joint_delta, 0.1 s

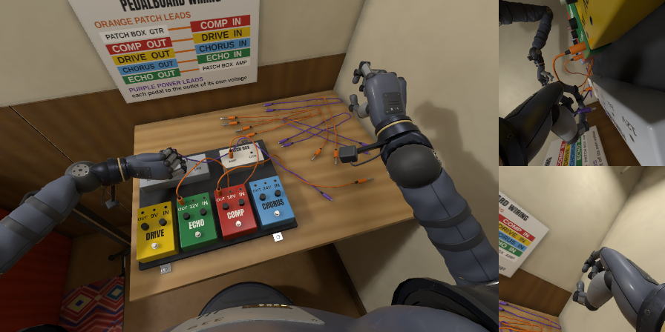R joints -5 41 1 139 -11 -40 49, 521 -286 298, 87 0 -50, 50 -1 87, 10, tips 17 29 106, 18 65 108, 7 43 74, -10 41 66, -21 39 59. L joints 19 54 -37 103 125 -38 -153, 523 152 106, 81 -48 -35, 49 87 -5, 0, tips 18 -35 107, 23 -55 108, 6 -46 62, -10 -43 55, -22 -42 51. Torso joints 725. Base. Head -6 55. Camera 122 -8 605, 57 -6 -82, -11 -99 0

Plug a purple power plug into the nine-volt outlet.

Rt500500500i499500500m500500500r500500500l500499500 L501478490486486504494500t502489494i498509495m500500500r500500500l501500501 B500500500 E500500
